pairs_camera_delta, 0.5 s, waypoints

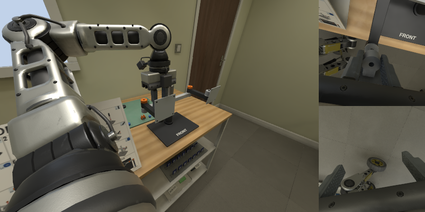R 336 672 -150, 0 87 50, -42 45 -79, 110. L 2 -6 397, 2 88 48, 80 -30 52, 31. Base. Head 55 30. Camera 1225, 0 -87 -50

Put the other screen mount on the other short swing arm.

R: position x=+0 y=+0 z=+0 rotation rx=-0.1 ry=-0.1 rz=+0.1 | L: position x=+0 y=+10 z=+6 rotation rx=+0.1 ry=+0.3 rz=+0.6 grip=-31 | base forward=+0 left=+0 turn_left=+0.0
